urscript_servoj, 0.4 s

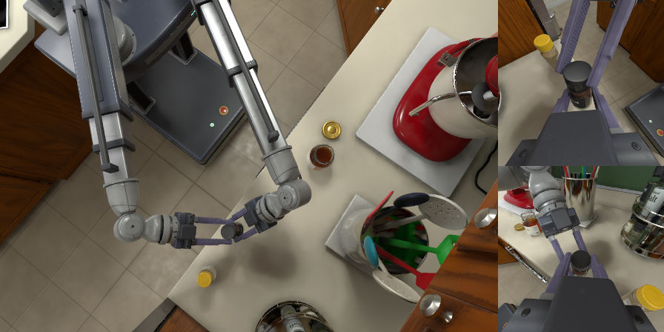R joints 39 57 57 61 -75 -77, 626 -378 1047, 73 49 -47, 52 -85 -7, 37. L joints -31 170 182 44 -84 -89, 636 -367 988, -26 -64 -72, -90 43 -6, 41. Torso joints 671. Camera 650 -319 1887, -10 13 -99, 80 60 0
servoj([0.6770, 0.057, 0.057, 1.0572, -1.3006, -1.3423]) # right
rq_move(137) # right
servoj([-0.5339, 0.170, 0.182, 0.7617, -1.4663, -1.5477]) # left
rq_move(124) # left
set_torso([0.671])

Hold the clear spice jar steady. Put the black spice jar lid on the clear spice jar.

servoj([0.6276, 0.033, 0.033, 0.9902, -1.0382, -1.0743]) # right
rq_move(251) # right
servoj([-0.5599, 0.140, 0.152, 0.6961, -1.1863, -1.3485]) # left
rq_move(154) # left
